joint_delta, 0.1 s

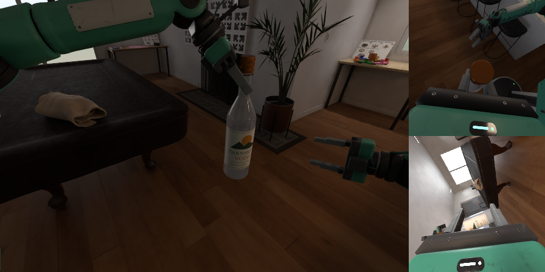R joints 94 57 -102 97 1 29 5, 673 -161 1009, 34 93 -14, -21 -7 -97, 62. L joints 130 37 -104 92 139 -63 153, 592 61 1210, 14 -63 -76, -98 -21 0, 28. Torso joints 531. Base. Head 17 32. Camera 144 26 1344, 81 25 -53, 29 -96 0

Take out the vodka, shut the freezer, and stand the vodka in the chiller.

R498498500496501502499500 L498499501495502498498472 B505500497
